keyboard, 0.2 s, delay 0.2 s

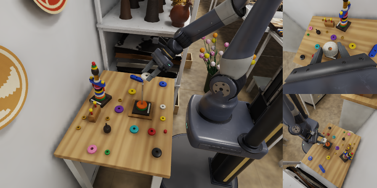R 37 459 624, -67 71 -23, -32 0 95, 51. Base. Camera 677, 2 68 73, 100 -2 0

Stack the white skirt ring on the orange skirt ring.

> a1 s2 x10
